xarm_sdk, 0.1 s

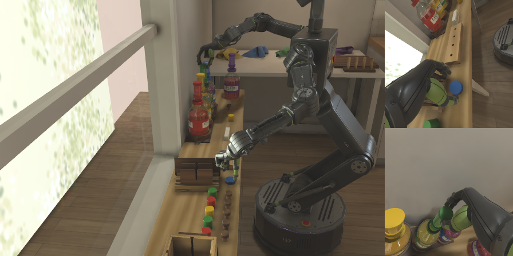R 542 139 305, 24 15 -96, 96 -17 22, 35, tips 15 19 124, 24 69 125, 6 69 125, -10 43 56, -22 41 51. L 167 664 42, 1 -1 -100, -77 64 -1, 61, tips 15 -8 124, 23 -85 125, 7 -85 125, -10 -40 66, -21 -39 59. Base. Camera -291 1777 825, 44 -79 -44, -88 -47 -4
right.set_servo_cartesian([541.5, 138.6, 304.6, 167.3, -10.8, 82.4])
right.set_gripper_position(308)
right.move_thumb(14.8, 19.4, 124.4)
right.move_index(23.6, 69.1, 125.5)
right.move_middle(6.4, 69.4, 124.9)
right.move_ring(-9.7, 42.9, 55.9)
right.move_little(-21.8, 41.4, 50.9)
left.set_servo_cartesian([167.1, 664.0, 41.6, -179.4, 0.1, -130.0])
left.set_gripper_position(544)
left.move_thumb(14.8, -8.4, 124.2)
left.move_index(23.2, -84.9, 125.2)
left.move_middle(6.6, -84.8, 125.2)
left.move_ring(-10.1, -40.3, 65.6)
left.move_little(-21.2, -39.1, 59.2)
base.move(0.0, 0.0, 0.0)

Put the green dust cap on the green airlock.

right.set_servo_cartesian([545.2, 137.7, 303.4, 172.6, -11.1, 81.4])
right.set_gripper_position(180)
right.move_thumb(16.3, 38.2, 120.4)
right.move_index(22.1, 58.7, 122.8)
right.move_middle(6.3, 61.1, 122.1)
right.move_ring(-9.8, 43.1, 55.7)
right.move_little(-21.4, 41.4, 50.9)
left.set_servo_cartesian([167.2, 664.0, 41.5, -179.4, 0.1, -130.0])
left.set_gripper_position(548)
left.move_thumb(14.9, -8.3, 124.2)
left.move_middle(6.9, -85.4, 125.5)
left.move_ring(-10.2, -40.3, 65.7)
left.move_little(-20.9, -39.1, 59.2)
base.move(-0.1, 0.0, 0.0)
